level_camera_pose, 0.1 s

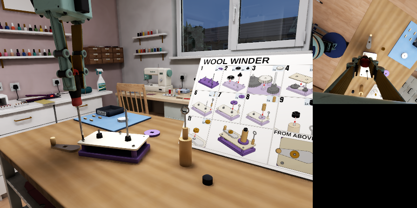R -226 50 551, 0 100 0, 29 0 96, 31. Base. Camera 270, -1 22 98, 100 4 0
R444513388500600500529500596031 B500500500

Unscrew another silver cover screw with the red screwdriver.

R444513387500600500493500600000
